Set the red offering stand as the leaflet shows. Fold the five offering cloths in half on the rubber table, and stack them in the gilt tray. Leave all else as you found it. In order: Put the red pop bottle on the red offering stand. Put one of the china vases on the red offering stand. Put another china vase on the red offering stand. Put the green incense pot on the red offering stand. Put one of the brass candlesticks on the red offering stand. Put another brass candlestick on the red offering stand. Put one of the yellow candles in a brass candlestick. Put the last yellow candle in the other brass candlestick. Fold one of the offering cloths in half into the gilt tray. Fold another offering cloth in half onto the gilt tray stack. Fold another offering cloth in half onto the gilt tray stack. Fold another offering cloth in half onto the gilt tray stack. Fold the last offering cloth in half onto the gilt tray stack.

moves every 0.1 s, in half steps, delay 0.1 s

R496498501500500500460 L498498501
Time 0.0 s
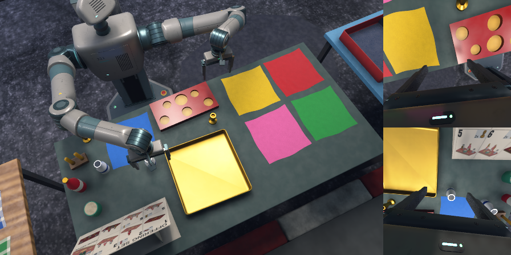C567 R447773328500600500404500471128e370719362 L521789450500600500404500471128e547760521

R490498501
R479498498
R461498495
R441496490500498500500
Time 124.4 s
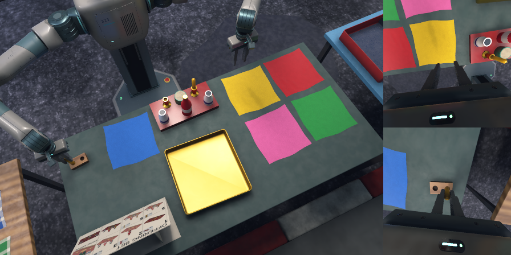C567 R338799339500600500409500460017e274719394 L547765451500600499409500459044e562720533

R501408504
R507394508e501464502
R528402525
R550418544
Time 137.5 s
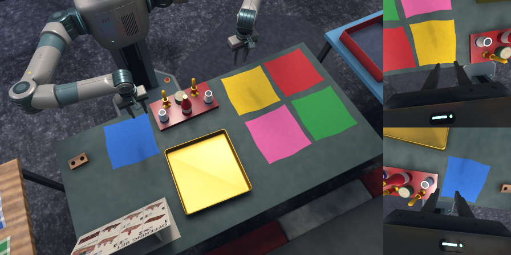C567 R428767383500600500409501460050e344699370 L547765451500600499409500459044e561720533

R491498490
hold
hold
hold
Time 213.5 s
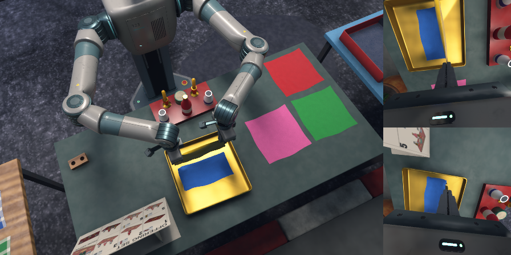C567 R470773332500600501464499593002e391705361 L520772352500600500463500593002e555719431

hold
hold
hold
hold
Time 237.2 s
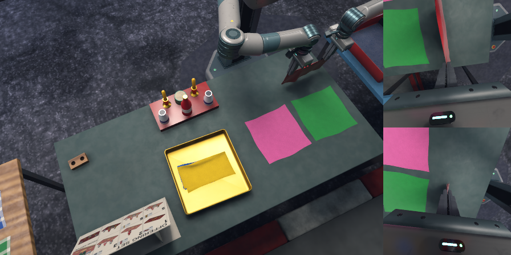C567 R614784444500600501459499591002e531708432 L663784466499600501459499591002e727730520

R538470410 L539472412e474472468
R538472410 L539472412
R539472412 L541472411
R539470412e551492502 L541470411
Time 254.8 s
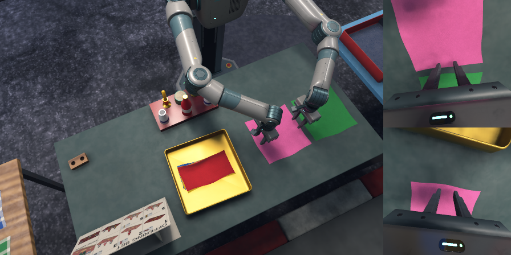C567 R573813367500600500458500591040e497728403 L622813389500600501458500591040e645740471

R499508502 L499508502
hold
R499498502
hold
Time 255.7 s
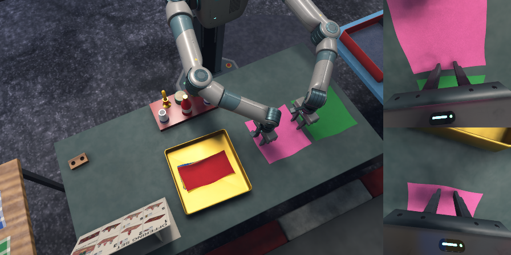C567 R572817368500600500458500591040e497730403 L622817389500600500458500591040e645742471

R498512501 L499510502
R499508502 L501508502
R499508502 L501506502
hold
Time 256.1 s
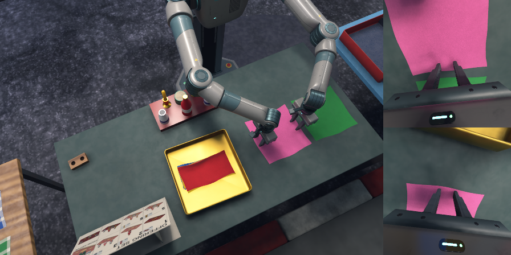C567 R572818367500600500458500591040e497731403 L621818389500600500458500591040e644743471

R499508502500500500500
R499506502
hold
hold
R499506502500500500493 L501504502500500500493
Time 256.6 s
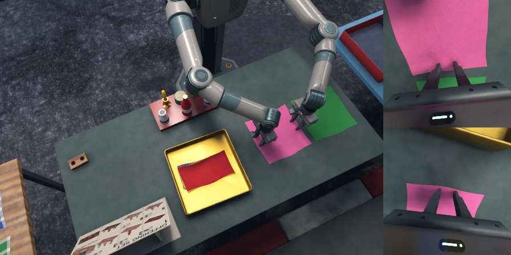C567 R572818367500600500458500591040e497731403 L621818389500600500458500591040e643743471

hold
R499506502500500500493 L501504502500500500493
hold
R499506502500500500493 L501504504500500500493
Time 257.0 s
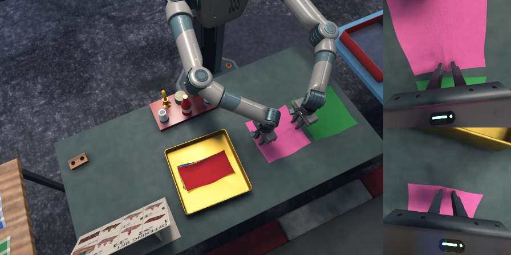C567 R572818367500600500458500591028e497731403 L621818389500600500458500591028e643743471

R499504502
R499504502500500500493 L501504502500500500493
hold
R499506502500500500494 L501504502500500500494
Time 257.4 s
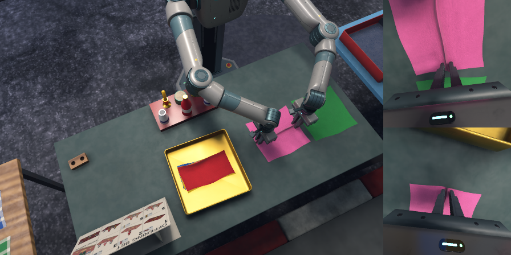C567 R572818367500600500458500591015e497731403 L621818389500600500458500591015e644743471

hold
R499506502500500500497 L501504504500500500497
hold
R499504502500500500497 L501504502500500500497
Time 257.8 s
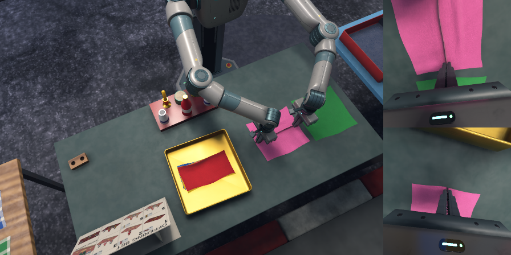C567 R572818367500600500458500591003e497731403 L621818389500600500458500591003e644743471

hold
R497506503
L501504502500500500504
hold
R499504502500500500504
hold
R499506502
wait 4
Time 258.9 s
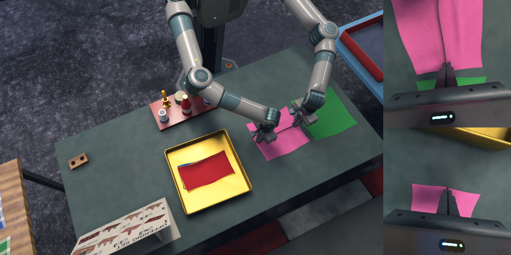C567 R572818367500600499458500591002e497731403 L621818389500600500458500591002e644743471

R499498502502502499500 L501496502500502500500
R499488502502506499500 L501486502500504500500
R498474501 L501472502
R498456501 L501454502
R498440501 L499440502
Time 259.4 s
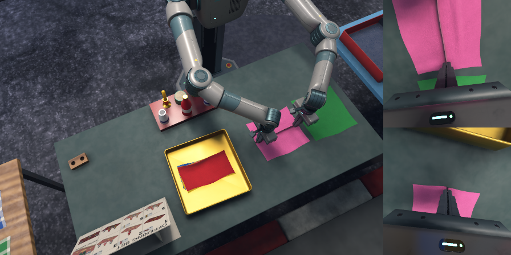C567 R573816367500600500460500592002e497730403 L621816388500600500460500591002e644742471

R498430501 L501430502
R500424500 L500424500
R501420498 L501420498
R502420493 L501420496
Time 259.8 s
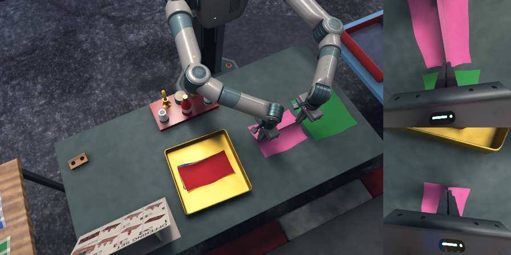C567 R572806367500600500460500592002e496724402 L622806388500600500460500591002e646737471

R502420491 L502420493
R504428491 L504428493
R502440493 L504442493e485464485
R499474502 L501472502
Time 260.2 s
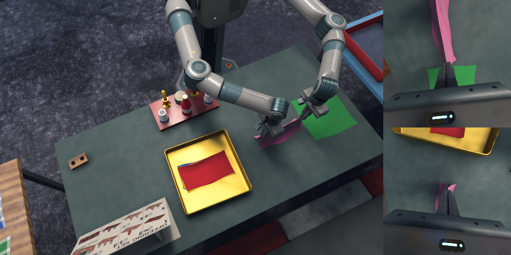C567 R573791365500600500460500592002e496717402 L622791387500600500460500592002e645730469

R495502512500500500500 L495502512
R488522524 L489522526
R485526534 L485528535
R481526541 L483528542
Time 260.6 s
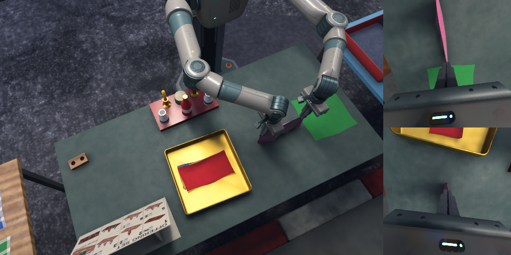C567 R572792367500600500460500592002e495716402 L621791389500600500460500591002e646728470

R480526545 L482526545
R480528545 L482526545
R479530543 L481530543
R481532543 L481532541
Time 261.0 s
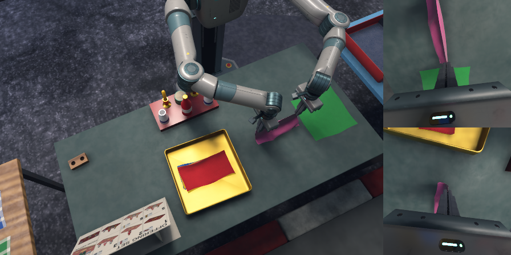C567 R569796374500600500460500592002e489717401 L618796396500600500460500591002e651732474

R481532541 L481532541
R483532540 L483532542
R483532540 L483532540e516516518
R483532540 L483534540e513518515
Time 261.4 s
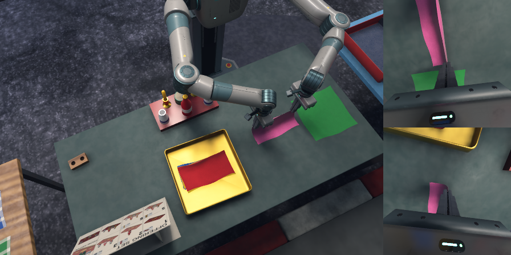C567 R567802380500600500460500592002e485720400 L616801402500600500460500591002e654737478

R483534540 L483534540
R482534539 L482534539
R482534539e487514499 L484536538
R482534539 L484536538
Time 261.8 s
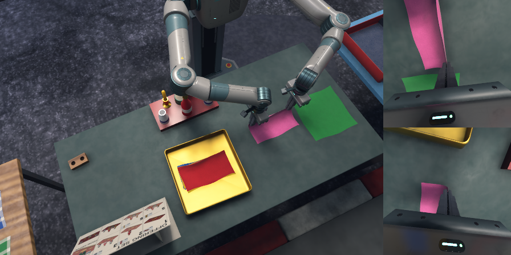C567 R564808387500600500460500592002e481723400 L613808409500600500460500591002e657740481

R483534536 L484536538
R486528531 L486528531
R488524524 L488522524
R491518519 L493516519
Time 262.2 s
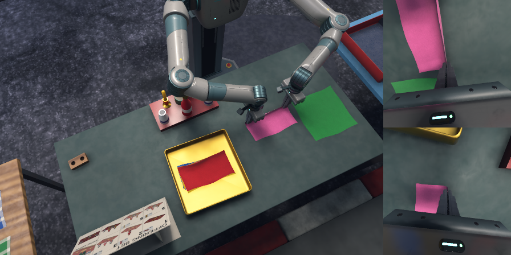C567 R561814394500600500460500592002e478726400 L610814415500600500460500591002e659744484

R494512514 L494512514
R496506509 L496506509
hold
hold
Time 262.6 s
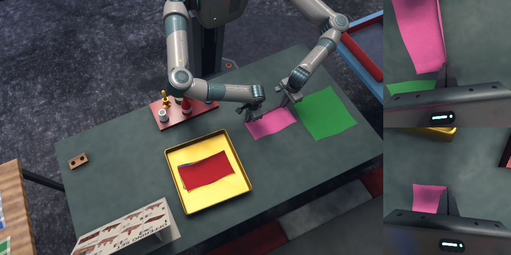C567 R560817396500600500460500592002e478727400 L609817417500600500460500591002e660746486

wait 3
R500488500 L500490500
R501478496 L501478496
R504460491 L504460491
R504444486 L506444486
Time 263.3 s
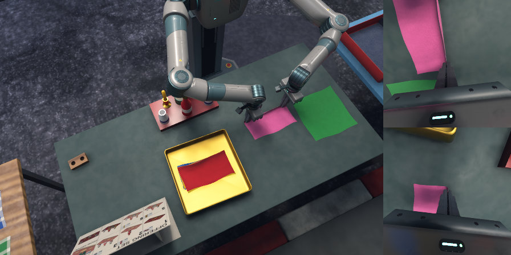C567 R560816395500600501460500592002e478727400 L609816417500600500460500591002e660745485

R508428483 L508426483
R508416479 L509416481
R512408476 L512408476e492446479
R511408474 L511408474e489442478
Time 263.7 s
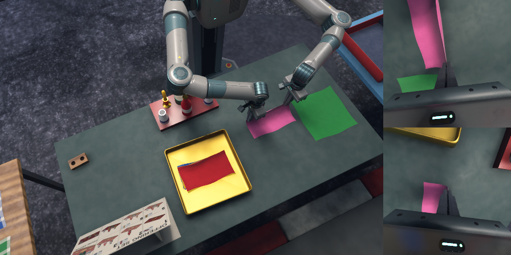C567 R561805392500600500460500592002e478721400 L610804414500600500460500591002e659740484

R514410471 L514408469
R515412465 L515412466
R516416462 L518414461
R519418457 L519418459
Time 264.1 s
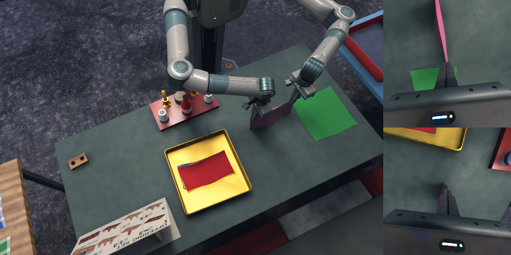C567 R564789387500600501460499592002e480712400 L613789408500600500460500591002e658730480

R517428460 L517426460
R516436462 L516438462
R513452471 L513454471
R508466479 L509466481
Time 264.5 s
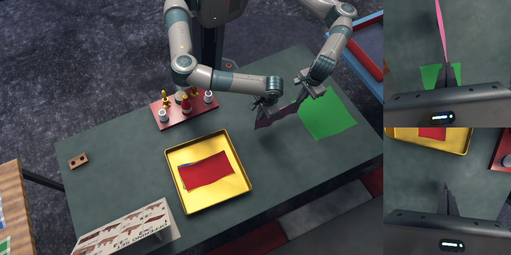C567 R567776379500600501460499592002e484706401 L616776401500600500460500592002e654722476

R505482490 L504480491
R501492498
hold
hold
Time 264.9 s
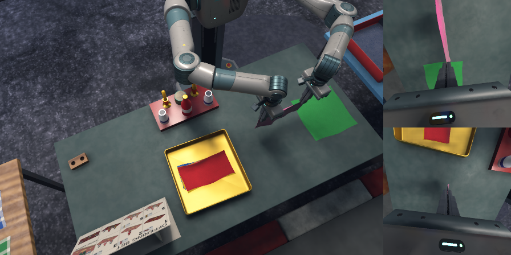C567 R568772376500600501460499592002e487705402 L617772398500600500460500591002e652719474

hold
R499498502
B500496500
B500488500
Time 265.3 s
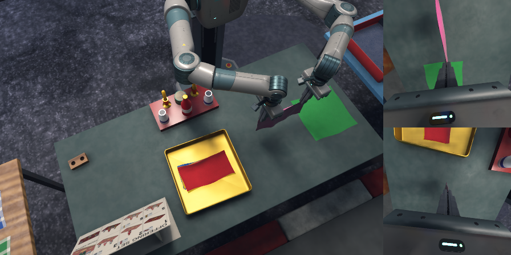C567 R568772376500600501460500592002e487705402 L617772398500600500460500591002e652719474

B500478500
B500468500
B500459499
B500451499
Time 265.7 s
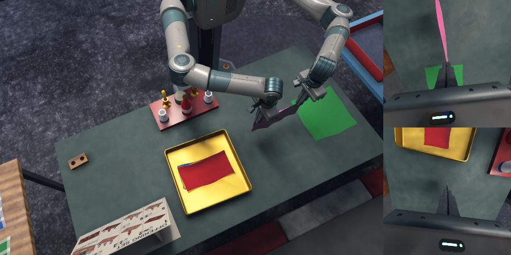C567 R562772373500600500460500592002e479705398 L610772395499600500460500591002e645719471

B499444500
B499439500
L499498502 B500434500
B500431499
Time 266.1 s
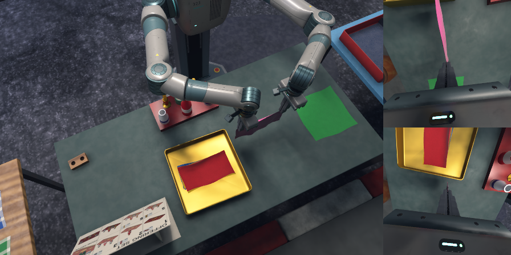C567 R543772365500600501460499592002e458705389 L592772387500600500460500592002e624719462

B500429499
B499429499
B499430500
B499432500
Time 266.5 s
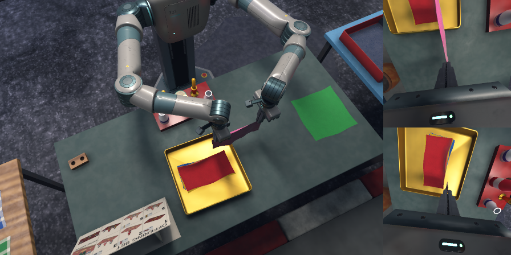C567 R512772352500600501460499592002e431705377 L561772373500600500460500592002e597719450

B500436499
B500442499
B500449499
B500456500
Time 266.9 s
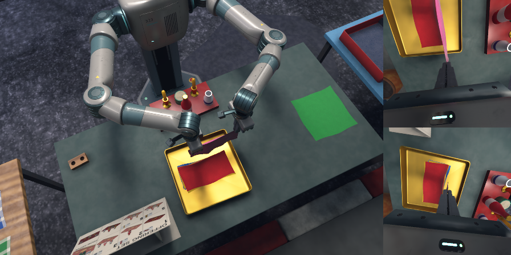C567 R487772341500600501460500592002e406705367 L536772362500600500460500592002e572719438

B500464500
B500473500
B500483500
hold
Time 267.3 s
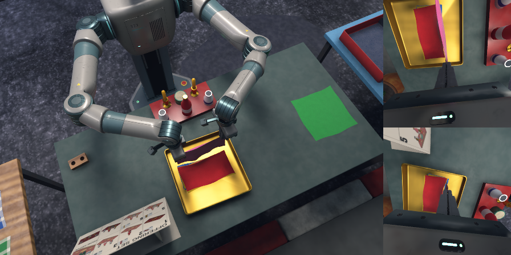C567 R472772334500600501460500592002e391705360 L521772356500600500460500592002e557719432

hold
hold
B500499500
hold
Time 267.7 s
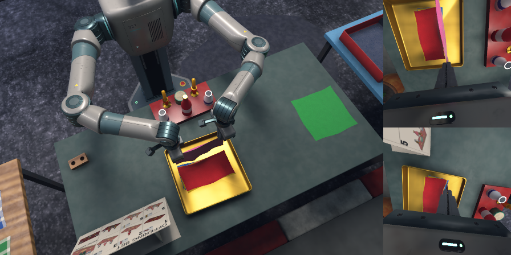C567 R471772334500600501460499592002e390705360 L520772355500600500460500592002e556719431

R495498497499500498500 L495498497499500498500
R500500492495500497500 L502500491497500497500
R508502485491500498500 L510504483493502498500
R514506475487502498500 L515506473489502497500
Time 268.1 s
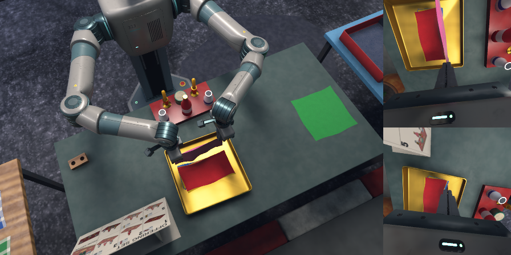C567 R471772333501600500460500592002e389705359 L520772354501600500460501592002e555719431

R518508461484502494500 L519510459484502494500
R523512450481502491500 L524512447481502491500
R526514440478502490500 L527514436476502490500
R529514433474502489500 L532514430474504489500
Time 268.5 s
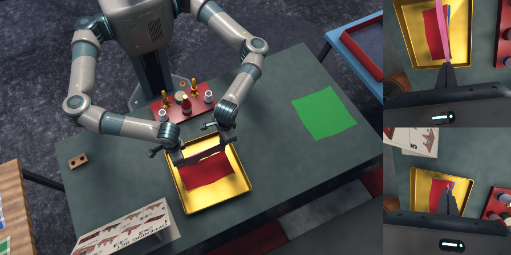C567 R474774327503600491461509592002e390705359 L523774348503600492461509592002e555720431

R530514431472504489500 L535516425472504489500
R532516430471504487500 L537516425471504487500
R532516430472504489500 L536518423471502487500
R531518428472502489500 L534516424471502487500e487516491
